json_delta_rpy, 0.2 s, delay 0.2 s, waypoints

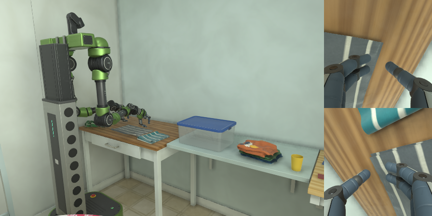R 571 -138 857, 50 -1 -87, -83 29 -48, 26, tips 0 -22 146, 12 21 146, -12 21 146. L 591 152 857, 50 -1 -87, 85 19 49, 26, tips 0 22 145, 12 -21 147, -12 -21 146. Base. Camera -837 -1559 1400, 74 65 -20, 66 -75 -2

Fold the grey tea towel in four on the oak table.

{"right": {"position": {"x": -20.8, "y": 8.8, "z": 10.1}, "rotation": {"roll": 17.7, "pitch": 1.1, "yaw": -5.4}, "thumb": {"thumb_x": 0.0, "thumb_y": 0.0, "thumb_z": -0.1}, "index": {"index_x": 0.0, "index_y": 0.1, "index_z": -0.1}, "middle": {"middle_x": 0.0, "middle_y": -0.1, "middle_z": -0.1}}, "left": {"position": {"x": 4.1, "y": 10.4, "z": 10.1}, "rotation": {"roll": -16.5, "pitch": 3.7, "yaw": 7.0}, "grip": 0.21, "thumb": {"thumb_x": 0.0, "thumb_y": 0.1, "thumb_z": 0.0}, "index": {"index_x": 0.0, "index_y": 0.4, "index_z": 0.2}, "middle": {"middle_x": 0.0, "middle_y": -0.1, "middle_z": 0.4}}, "base": {"forward": -0.2, "left": 0.0, "turn_left": 0.0}}
